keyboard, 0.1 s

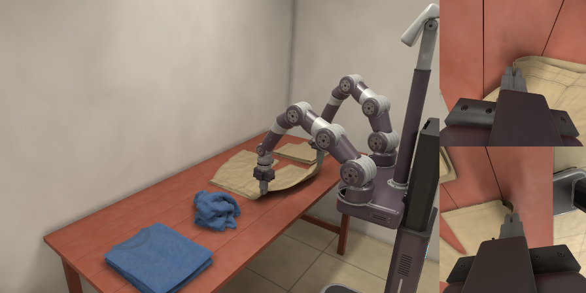R 546 797 1722, 0 100 0, 71 0 -71, 3. L 202 833 1459, 1 100 0, -76 1 65, 5. Base. Camera 1690, -1 38 93, 100 2 0

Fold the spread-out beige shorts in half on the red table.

R> a7 r10 w6 x3 L> a2 r5 w1 x5
